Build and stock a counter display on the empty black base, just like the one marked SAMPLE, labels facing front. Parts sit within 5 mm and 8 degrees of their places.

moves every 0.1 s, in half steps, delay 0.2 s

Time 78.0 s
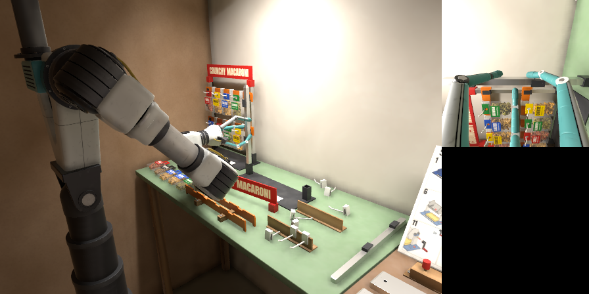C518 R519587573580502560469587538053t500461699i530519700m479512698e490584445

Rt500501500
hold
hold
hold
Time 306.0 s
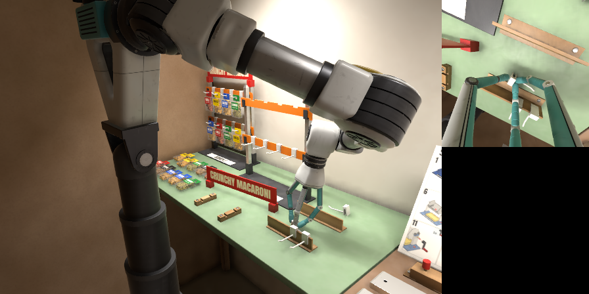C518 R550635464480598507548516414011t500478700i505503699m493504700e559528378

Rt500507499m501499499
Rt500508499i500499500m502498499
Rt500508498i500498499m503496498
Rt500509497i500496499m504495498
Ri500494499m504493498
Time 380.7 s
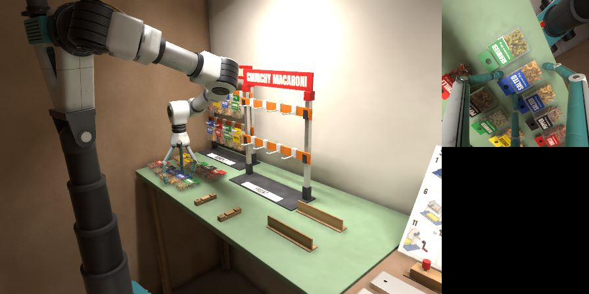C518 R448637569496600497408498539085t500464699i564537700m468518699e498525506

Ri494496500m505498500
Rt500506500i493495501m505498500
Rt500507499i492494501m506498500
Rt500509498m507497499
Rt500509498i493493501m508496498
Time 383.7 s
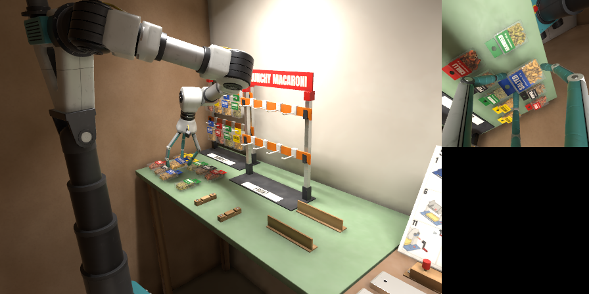C518 R450620573477596517409473531075t500471700i562535700m474517700e508520490

R517506499549496514500
R514502496549496509500
R512498495548498506500
R511494494550500501500e490520406
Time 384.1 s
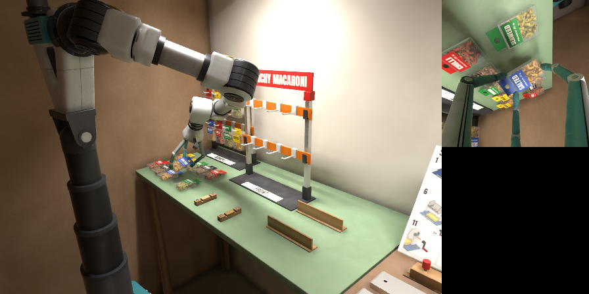C518 R453622575467586539412457519075t500471700i562535700m474517700e509525473

R512490489549502499500
R511484488551504494500
R512482487550508489500
R513480485549512484500
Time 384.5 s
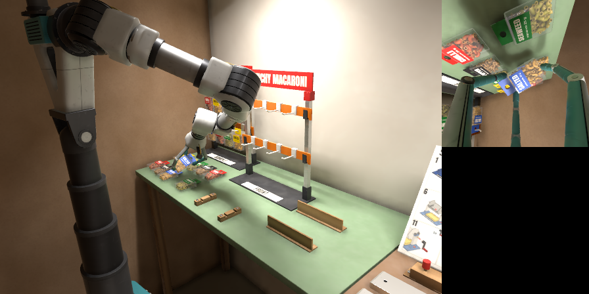C518 R455620575466572560412453506075t500471700i562535700m474517700e508529459

R512476484546514482500
R509474484540516482500
R510476482534518480500
R512478481530520478500
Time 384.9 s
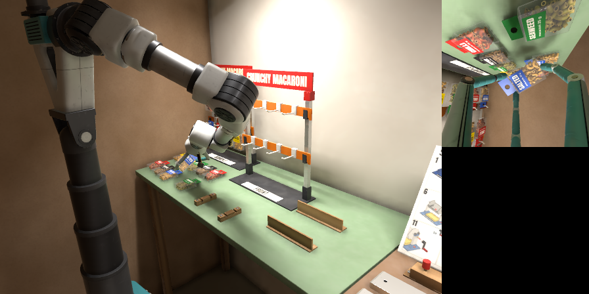C518 R459617574474556579409459500075t500471700i562535700m474517700e505532446

R517478481527524473500
R524478479524528468500
R527480476521532465500
R531484471516534464500
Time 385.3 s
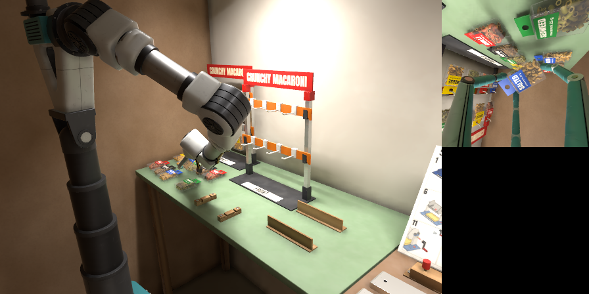C518 R463613572489545589405469504075t500471700i562535700m474517700e499537436

R532486470511534464500
R534488468506536463500
R534490468501536463500e477524493
R532490470495536463500e479526500
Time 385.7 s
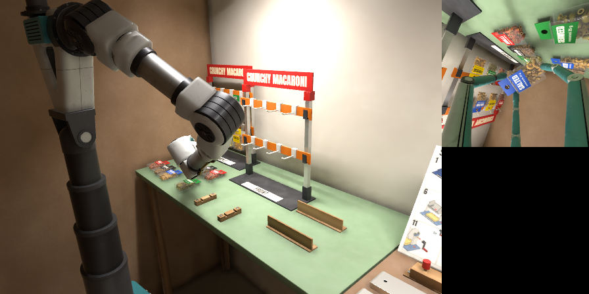C518 R470610568513537592403487518075t500471700i562535700m474517700e495540431

R534490471491536465500
R532492473487534467500
R532490473482534466500
R534486474481534467500
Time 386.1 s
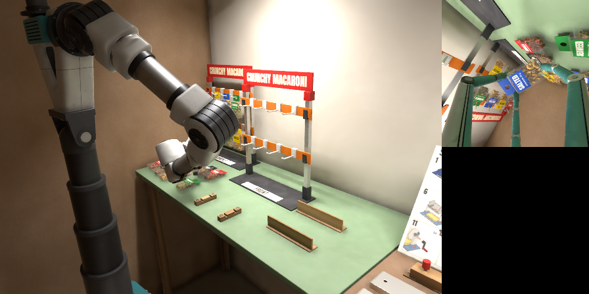C518 R477608563536534587407506536075t500471700i562535700m474517700e491544431

R533482478478534470500
R534478482477534472500
R536472487476534473500
R535470488476532476500
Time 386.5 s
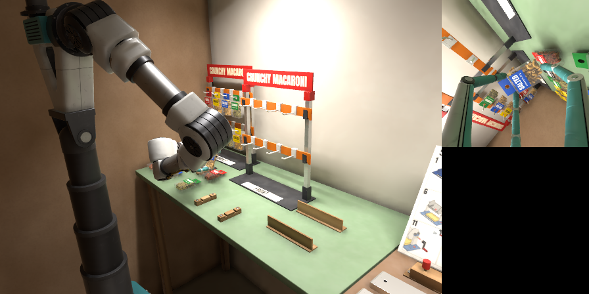C518 R484606558557534575418526550075t500471700i562535700m474517700e487550433

R532472491478526480500
R532480494485520484500
R543488500495512488500
R547498504501506490500
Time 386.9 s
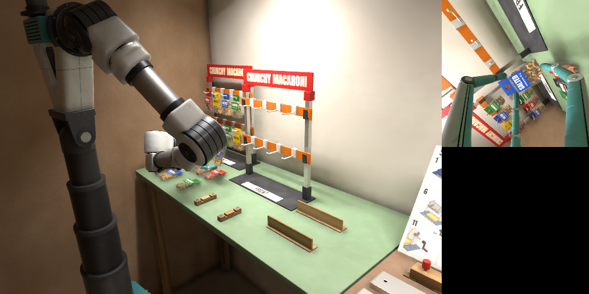C518 R491602556572535560431543558075t500471700i562535700m474517700e484555438

R548502506505502491500e520484499
R537502504
R523500502
hold
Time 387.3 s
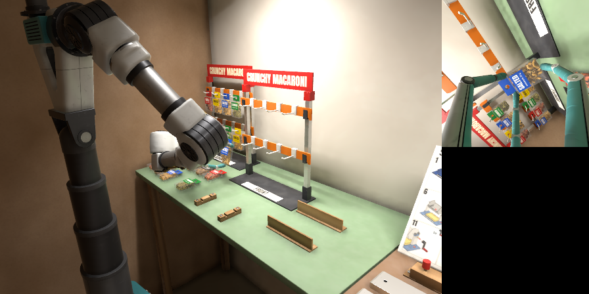C518 R499602556576531558435546561075t500471700i562535700m474517700e485555439

hold
hold
hold
R512498489
R526498477
